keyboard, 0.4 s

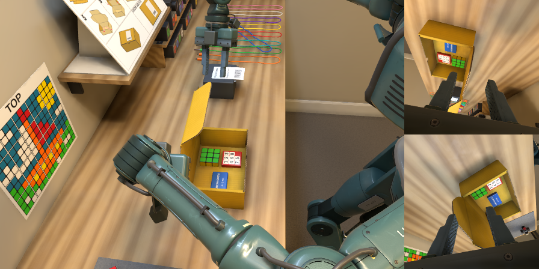R 0 547 829, -11 90 -42, 90 -10 -43, 45. L -102 551 464, 9 83 56, -99 1 15, 45. Base. Camera 1553, -4 69 72, 100 6 0

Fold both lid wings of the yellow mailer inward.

R> a34 f2 s3 k6 q14 j6
